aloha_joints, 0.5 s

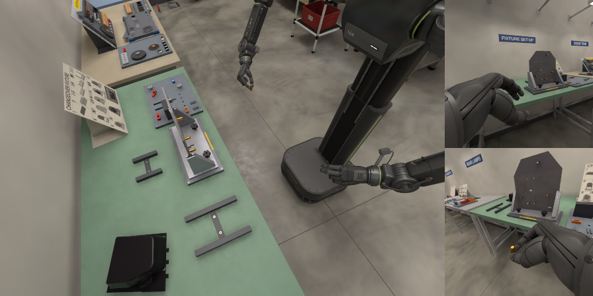R joints 90 63 -137 93 24 27 105, 471 -234 1005, -18 72 -67, 96 26 2, 1, tips 13 29 104, 14 48 105, 6 38 53, -9 36 47, -18 35 43. L joints 71 82 -122 101 56 37 53, 443 315 1032, 30 -73 -62, -89 2 -46, 30, tips 12 -18 104, 20 -61 106, 5 -61 106, -8 -34 55, -18 -33 50. Torso joints 890. Base. Camera 852 534 1701, -13 -56 -82, -92 37 -11
[1.241, 1.433, -2.126, 1.755, 0.982, 0.649, 0.921, 0.38, 0.012, -0.018, 0.104, 0.020, -0.061, 0.106, 0.005, -0.061, 0.106, -0.008, -0.034, 0.055, -0.018, -0.033, 0.050, 1.565, 1.093, -2.395, 1.619, 0.424, 0.467, 1.834, 0.01, 0.013, 0.029, 0.104, 0.014, 0.048, 0.105, 0.006, 0.038, 0.053, -0.009, 0.036, 0.047, -0.018, 0.035, 0.043, 0.890, 0.000, 0.000, 0.000]

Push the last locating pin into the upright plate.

[1.242, 1.438, -2.125, 1.761, 0.981, 0.648, 0.918, 0.38, 0.012, -0.017, 0.104, 0.020, -0.061, 0.106, 0.005, -0.061, 0.106, -0.008, -0.034, 0.055, -0.017, -0.033, 0.050, 1.568, 1.098, -2.396, 1.626, 0.422, 0.464, 1.833, 0.00, 0.014, 0.040, 0.101, 0.015, 0.037, 0.101, 0.005, 0.037, 0.053, -0.009, 0.036, 0.046, -0.018, 0.036, 0.043, 0.890, 0.128, -0.062, 0.004]
